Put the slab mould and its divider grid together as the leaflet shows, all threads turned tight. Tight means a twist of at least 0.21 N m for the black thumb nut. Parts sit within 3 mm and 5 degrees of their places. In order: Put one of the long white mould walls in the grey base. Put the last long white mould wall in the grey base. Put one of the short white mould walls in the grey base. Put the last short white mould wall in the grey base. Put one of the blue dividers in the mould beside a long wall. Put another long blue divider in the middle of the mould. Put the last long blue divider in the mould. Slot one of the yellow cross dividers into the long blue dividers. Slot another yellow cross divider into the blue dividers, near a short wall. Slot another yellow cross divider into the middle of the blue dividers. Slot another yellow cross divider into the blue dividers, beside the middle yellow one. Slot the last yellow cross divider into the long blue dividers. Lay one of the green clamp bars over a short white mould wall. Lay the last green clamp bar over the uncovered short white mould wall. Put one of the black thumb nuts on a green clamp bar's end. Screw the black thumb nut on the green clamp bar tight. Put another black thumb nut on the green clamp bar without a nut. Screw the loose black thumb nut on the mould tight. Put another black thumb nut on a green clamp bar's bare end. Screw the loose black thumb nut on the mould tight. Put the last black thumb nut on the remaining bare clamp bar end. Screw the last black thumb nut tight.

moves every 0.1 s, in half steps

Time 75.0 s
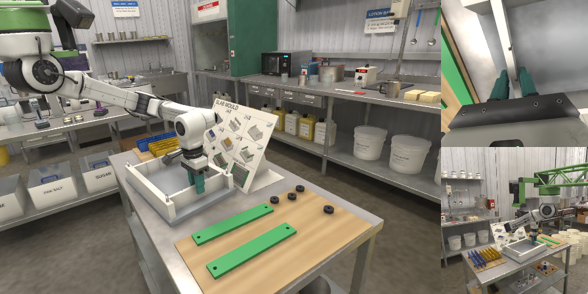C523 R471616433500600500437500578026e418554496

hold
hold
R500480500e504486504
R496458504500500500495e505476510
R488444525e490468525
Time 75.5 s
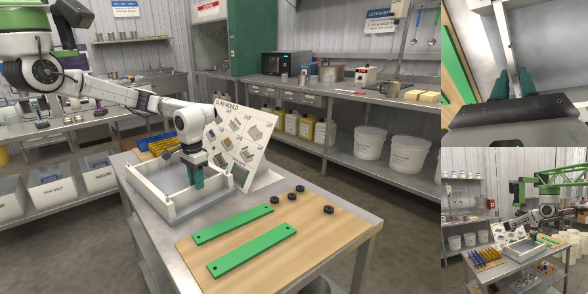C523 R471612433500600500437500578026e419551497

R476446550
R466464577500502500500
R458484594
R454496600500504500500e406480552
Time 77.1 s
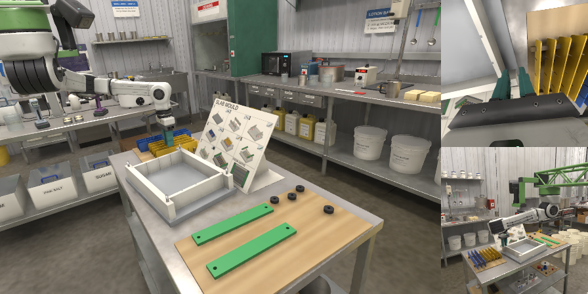C523 R433604511500600500442500582021e352533518

R454500600
R454500600500502500500
R456500602e476488496
R458500602502502502500e486486499
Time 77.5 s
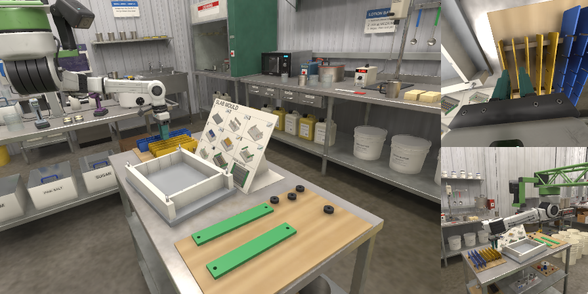C523 R424605533501600499444501583021e344531516

R460498604502504502500e494490500
R462498603e498494500
R462500603500502500500e508496503
R466500603500502500500e521496506
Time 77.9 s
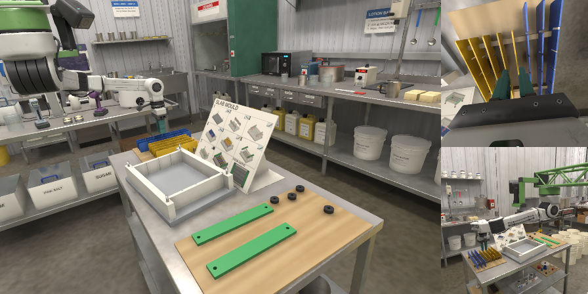C523 R414605558500600499446501584021e344530517

R469500605502502500500e529496508
R472504599502502500500
R477510588502502500500
R487518561502502500500
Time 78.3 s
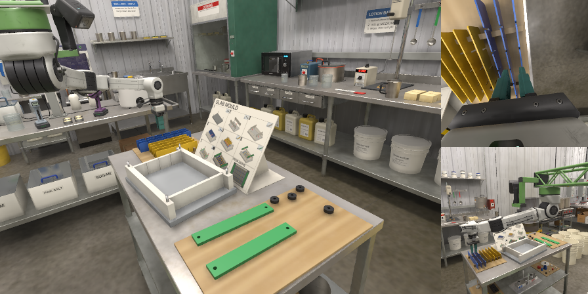C523 R409606578500600499447501585021e352530519

R493518535
R499512514
R500504504
hold
hold
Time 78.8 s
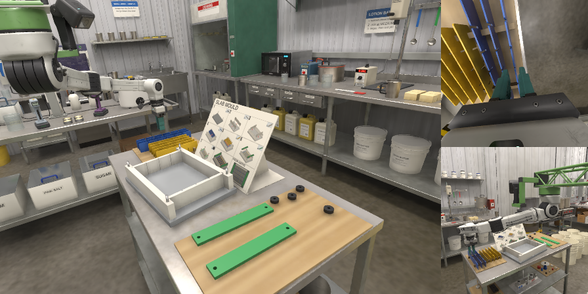C523 R408608581500600500447500585021e356532519

hold
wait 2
R500514500
R500530500
R500544500
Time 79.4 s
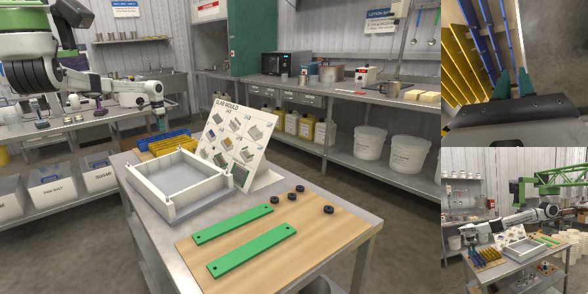C523 R408611581500600500447500585021e357534519

R500546500
R500540498
R500526500
R500512500
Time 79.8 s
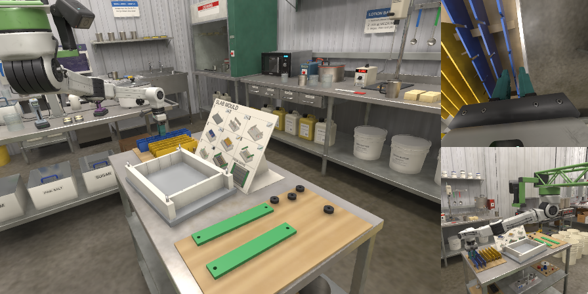C523 R408619581500600500447500585021e360538518

R500504500
hold
R498498500500500502479
hold
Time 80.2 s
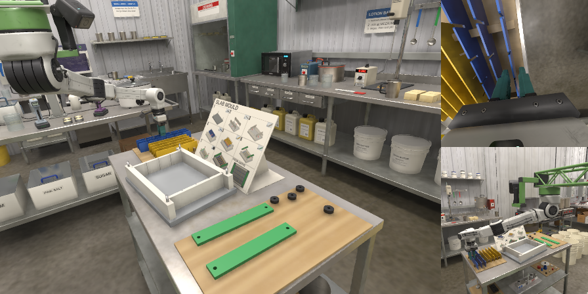C523 R408620581500600500447500585021e360539518

hold
R500500498
hold
R500500500
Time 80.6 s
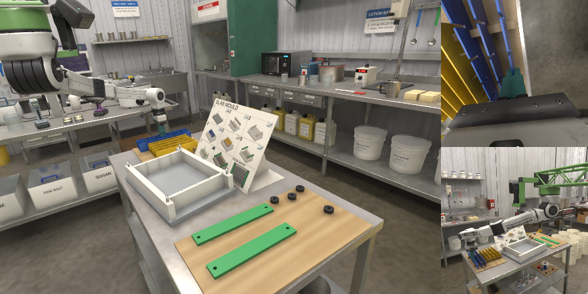C523 R408620581499600500447499585002e360538518

hold
hold
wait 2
R500478500e492482505
R500452498
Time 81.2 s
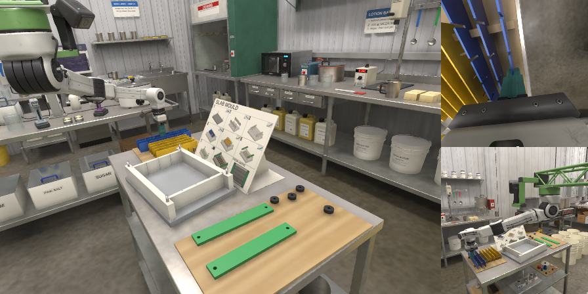C523 R408619581499600500447499585002e360537518

R500422498500502498500
R503406490500504498500
R509408463498512500500
R514422433498522502500e448454496
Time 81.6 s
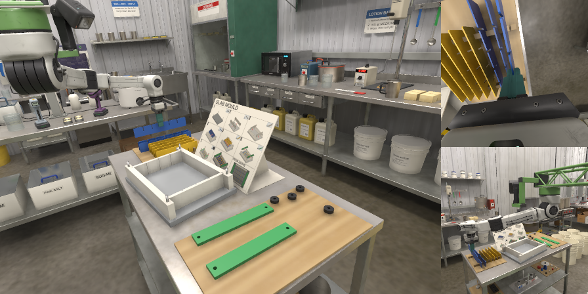C523 R409601577500600501451499587002e352528519

R519444410498528500500
R522460398498532500500
R523476392498534500500
R525486390498536500500
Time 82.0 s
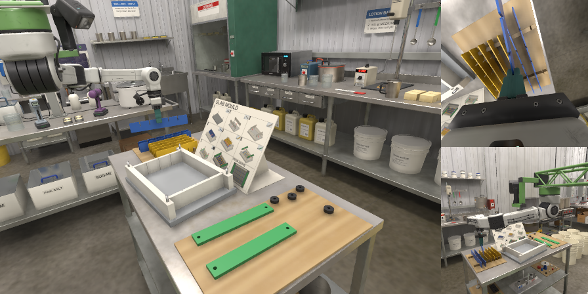C523 R413592557499600501472499596002e342523517

R525494388498536502500
R527500387498536502500
R525502388498536500500e498502498
R525502388498536500500e506500501
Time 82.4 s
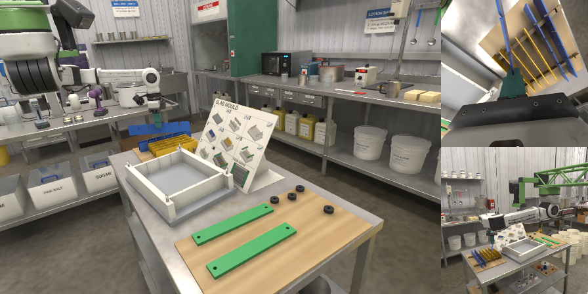C523 R418591534499600501497499600002e339524516

R525500388498536500500e510502503
R525500388498538500500e521502506
R525500388498536500500
R525500388498536502500
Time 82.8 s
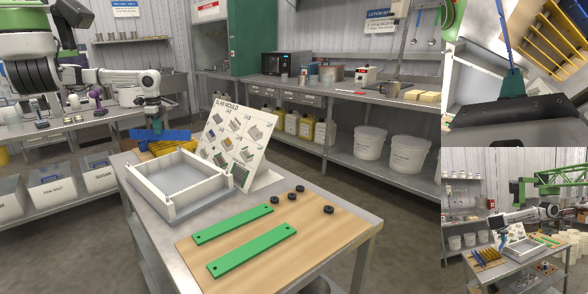C523 R424591510499600501524499597002e343524517

R525500390498536502500
R525500390500536500500
R525500390500536500500e569506512
R525498390500536500500e581504511
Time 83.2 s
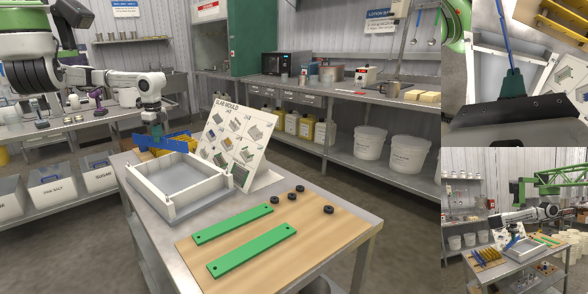C523 R429591487498600501549500587002e355526520

R525498390500536500500e595508506
R523500390498534500500e602512500
R521500396498532502500
R520498406500530502500
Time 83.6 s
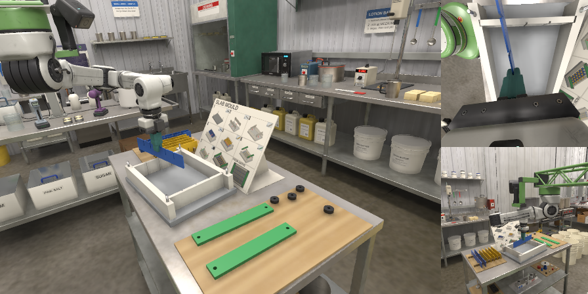C523 R434591464498600502569500572002e376528520

R516498430500524500500
R510500455500516500500
R504500480
hold
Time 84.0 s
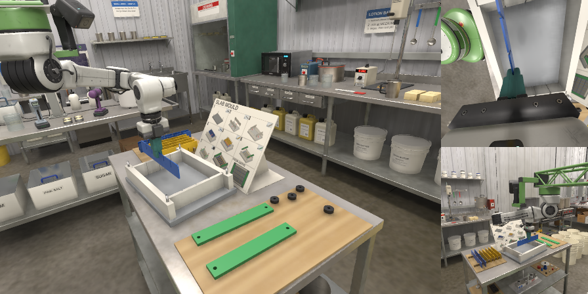C523 R436591453498600503578500563002e389530518

hold
hold
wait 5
R500516498498500498500
R500532498
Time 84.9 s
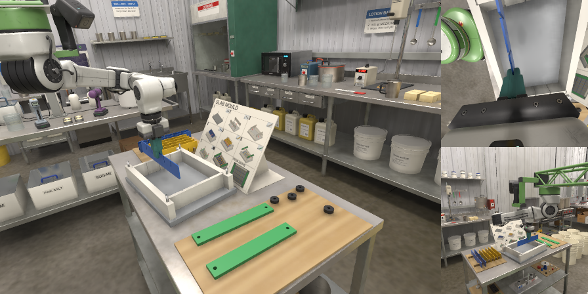C523 R437593453498600502578500563002e388530518

R500544500498500498500
R502546500498500496500
R502536500
R500522500
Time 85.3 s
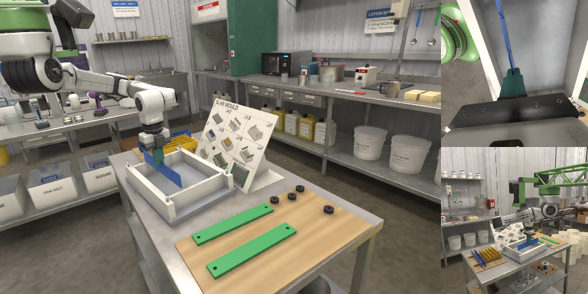C523 R437601453500600500577500563002e386536517

R500514500
R500510500
R500506500
hold
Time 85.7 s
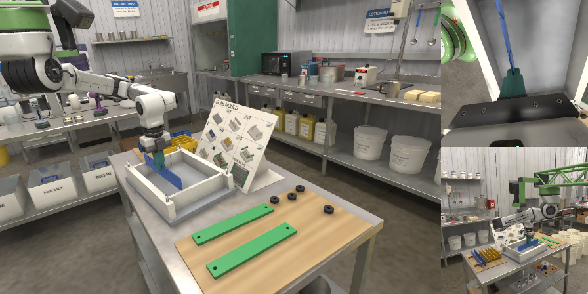C523 R437604453500600500577500563002e385538517

hold
hold
R500516500
R500536500
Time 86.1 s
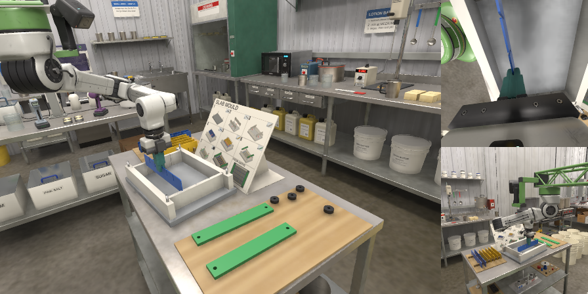C523 R437607453500600500577500563002e385538517

R498548500
R498548498
R500540500
R500526500
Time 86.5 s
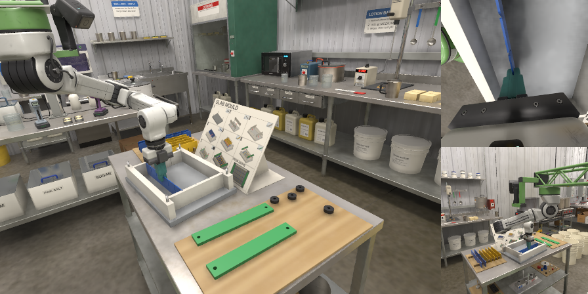C523 R437616453500600500577500563002e384543515

R500512500
hold
hold
R500502500500500500516
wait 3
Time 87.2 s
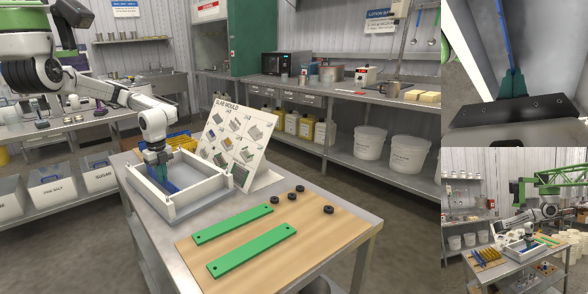C523 R437617453500600500577500563010e384544515

hold
hold
hold
hold
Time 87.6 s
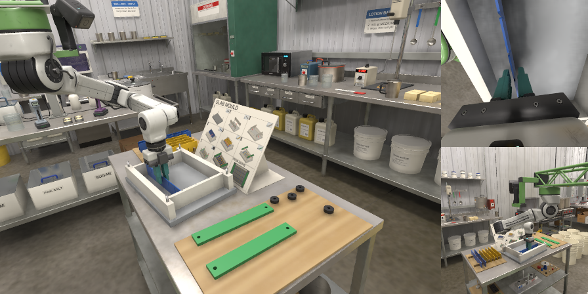C523 R437617453500600500577500563018e384544515

R500478500e506482505
R498458504500498500503
R495450531500490500500
R489456561500480500500
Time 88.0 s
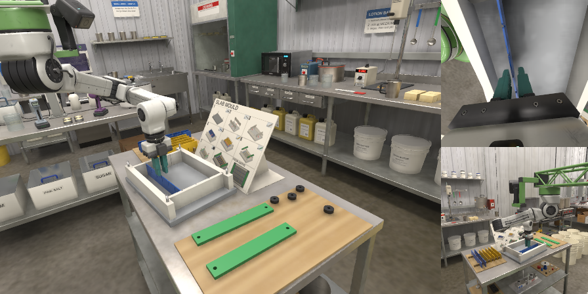C523 R436609458500600501574500567019e382539517

R483472586500470500500
R480488598500466500500
R479496604500464500500
R479498606500464500500
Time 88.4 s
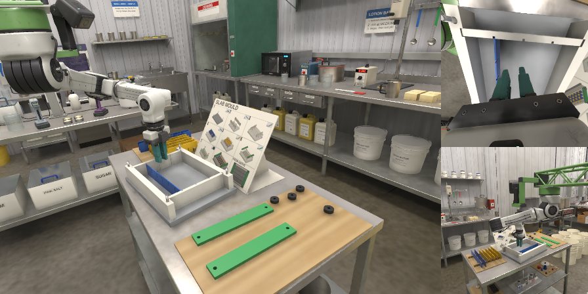C523 R432606478500600500555500583021e364534519

R479500604500464500500
R479500604500464500500e437484493
R479500604500464500500e447486492
R479500606500464500500e455490492
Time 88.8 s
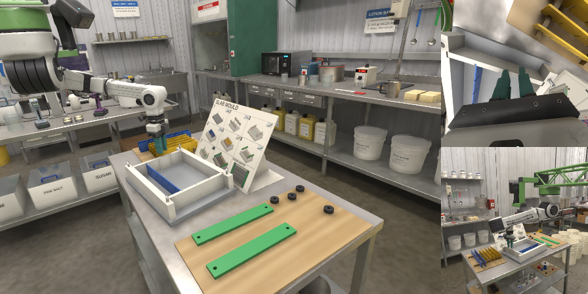C523 R427606501500600500531500595021e349531518

R479500606500464500500e461496491
R481500606502464500500e469498493
R481500604502464500500e480494496
R481498604500464500500
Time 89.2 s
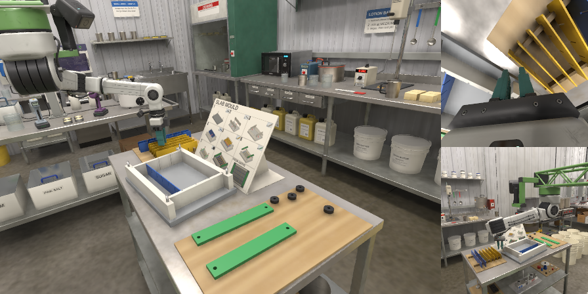C523 R423606523500600500505500600021e343530516

R479498604500464500500
R479500604502464500500
R479500604502464500500
R479500604500464500500e514498505
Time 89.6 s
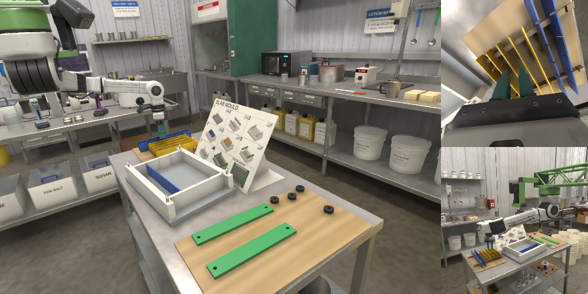C523 R419606543500600500482500598021e343531516

R479500606502466500500e523494508
R481500604502466500500e531498509
R482502598502466500500e537502509
R485504586502470500500
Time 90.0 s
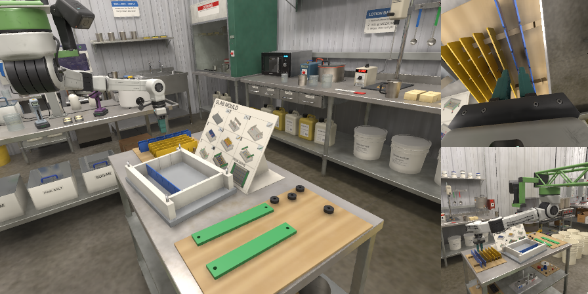C523 R414607567500600499455501589021e349531518

R489508563502478500500
R493510539502488500500
R497506516
R498502504500498500500
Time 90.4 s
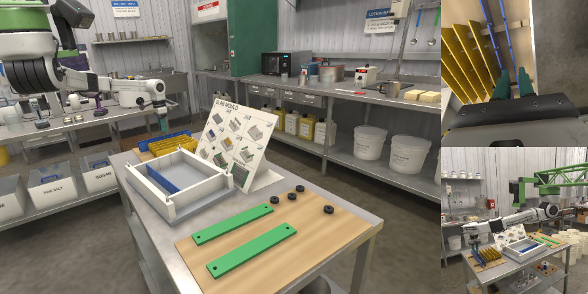C523 R412608574500600500448500585021e354532518

hold
hold
hold
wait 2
R500514500
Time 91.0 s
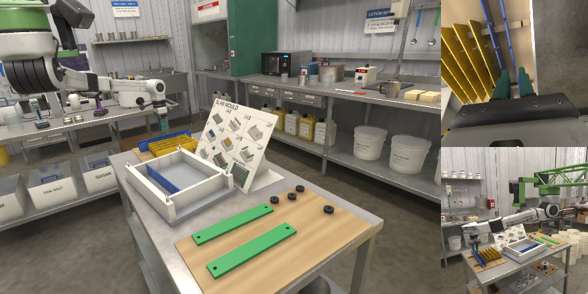C523 R412608574500600499447501585021e354532518

R500530498
R500544498
R500546500502500500500
R502540498
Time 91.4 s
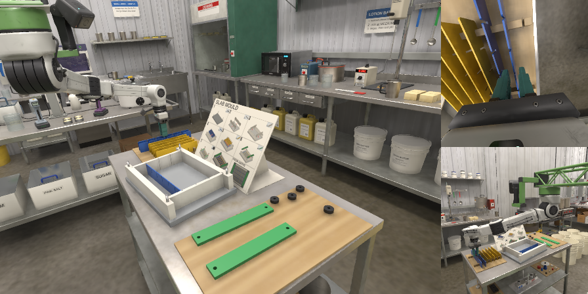C523 R412615574500600499448501585021e356537518

R500526500
R500514500
hold
hold
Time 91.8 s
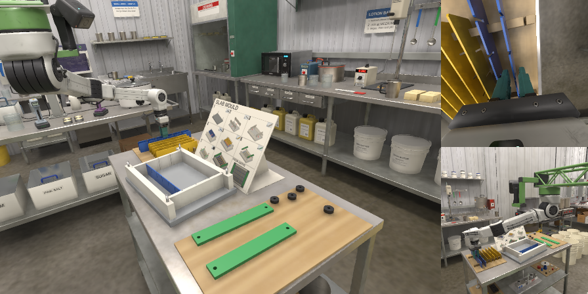C523 R413620574500600500448500585021e357539517

R500498500500500500479
hold
hold
hold
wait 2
